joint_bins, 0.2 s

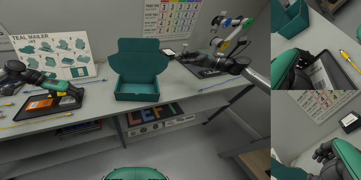R joints 54 64 -40 84 141 -41 13, 618 -250 191, 5 98 -18, 100 -5 -1, 35, tips 14 22 124, 21 72 126, 4 71 125, -12 72 121, -28 74 109. L joints 79 79 -75 90 122 -72 -76, 470 365 26, 0 0 -100, -19 98 0, 79, tips 15 2 125, 21 -91 126, 4 -93 125, -13 -91 122, -28 -89 109. Torso joints 206. Base. Head 0 36. Camera 162 0 415, 70 0 -71, 0 -100 0

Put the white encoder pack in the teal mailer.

128 128 128 128 128 128 128 91 128 128 128 128 128 128 128 128 128 128 128 128 128 128 128 129 128 129 129 128 127 130 163 128 121 128 128 133 128 128 130 128 128 129 128 128 128 128 128 128 128 128 128 128
